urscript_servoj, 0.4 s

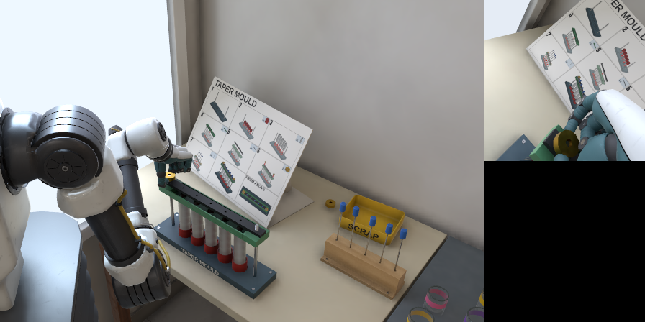R joints 1 13 120 -8 -90 35, 412 -331 951, 1 1 -100, 83 -55 0, 12, tips 17 28 107, 18 66 108, 6 44 64, -10 42 56, -22 42 51. Torso joints 431. Base. Camera -649 -319 1729, 81 -15 -56, -17 -98 1
servoj([0.0107, 0.2269, 2.0950, -0.1379, -1.5648, 0.6139])
rq_move(222)
set_thumb([0.017, 0.028, 0.107])
set_index([0.018, 0.066, 0.108])
set_middle([0.006, 0.044, 0.064])
set_ring([-0.010, 0.042, 0.056])
set_little([-0.022, 0.042, 0.051])
set_torso([0.431])
set_base([0.000, 0.000, 0.0000])

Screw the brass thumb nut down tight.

servoj([0.1746, 0.0112, 1.8735, -0.6110, -1.7708, 1.0429])
rq_move(224)
set_thumb([0.017, 0.027, 0.107])
set_little([-0.021, 0.041, 0.051])
set_base([0.000, 0.000, 0.0001])
